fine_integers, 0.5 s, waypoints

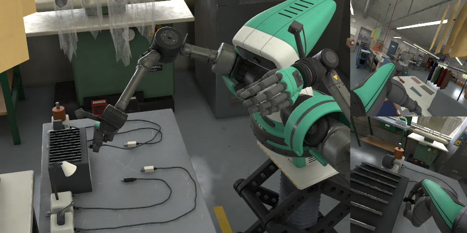R 617 -255 39, 33 -8 -94, -25 -97 -1, 1, tips 17 35 106, 19 57 107, 6 45 64, -10 43 57, -22 42 52. L 392 361 502, 92 -19 -34, -33 -85 -41, 96, tips 15 12 123, 21 -106 124, 4 -106 125, -13 -107 122, -28 -104 102. Base. Camera 881 1283 1076, -29 -81 -51, -93 35 -3
61709,-25457,3920,30351,-3792,5312,84,1682,3502,10552,1851,5722,10722,642,4451,6363,-985,4285,5656,-2173,4154,5162,39202,36084,50243,-23283,7931,-17191,9600,1502,1197,12309,2112,-10564,12424,397,-10617,12530,-1257,-10691,12154,-2815,-10436,10223,0,0,0

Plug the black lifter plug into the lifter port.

63175,-25810,3875,29836,-5417,5248,0,2269,6454,8365,2549,2938,8419,642,4452,6309,-986,4287,5579,-2173,4154,5062,39333,36043,50216,-23291,7935,-17180,9600,1501,1195,12310,2112,-10562,12425,397,-10616,12531,-1257,-10692,12153,-2815,-10436,10223,17,10,1
